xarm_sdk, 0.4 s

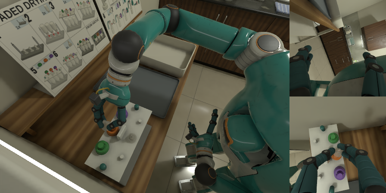R 559 -65 230, 33 39 -86, 80 -59 4, 10, tips 0 -15 145, 12 7 146, -12 17 146. L 159 -140 45, -31 -94 -12, -40 1 92, 126, tips 0 75 145, 12 -74 147, -12 -74 147. Base. Camera 472 116 630, -8 -56 -82, -100 8 4
right.set_servo_cartesian([558.6, -65.4, 229.9, 177.1, -30.8, 55.0])
right.set_gripper_position(65)
right.move_thumb(0.0, -15.0, 145.0)
right.move_index(11.5, 6.7, 146.2)
right.move_middle(-11.5, 16.7, 146.2)
left.set_servo_cartesian([158.9, -139.8, 45.1, 97.6, -22.1, -21.0])
left.set_gripper_position(850)
left.move_thumb(0.0, 75.1, 145.4)
left.move_index(11.5, -74.1, 146.5)
left.move_middle(-11.5, -74.1, 146.5)
base.move(0.0, 0.0, 0.0)

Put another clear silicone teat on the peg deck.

right.set_servo_cartesian([521.9, 11.3, 225.3, 176.3, -30.6, 56.6])
right.set_gripper_position(0)
right.move_thumb(0.0, -13.0, 144.1)
right.move_index(11.5, 5.4, 145.8)
right.move_middle(-11.5, 14.2, 145.3)
